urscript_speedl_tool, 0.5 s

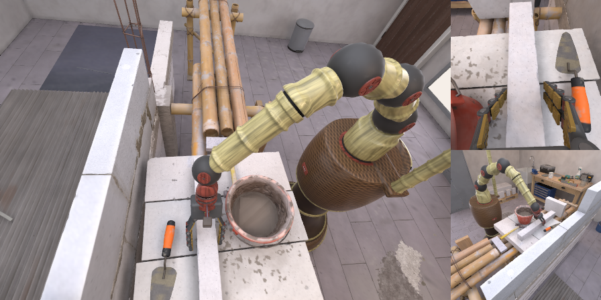R 28 770 167, 5 88 -46, -99 0 -11, 83. Camera 901, 10 82 57, 99 -12 0

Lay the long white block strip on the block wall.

speedl(in_tool([-0.055, 0.000, -0.013, 0.00, 0.00, 0.00]), a=5)
rq_move(156)
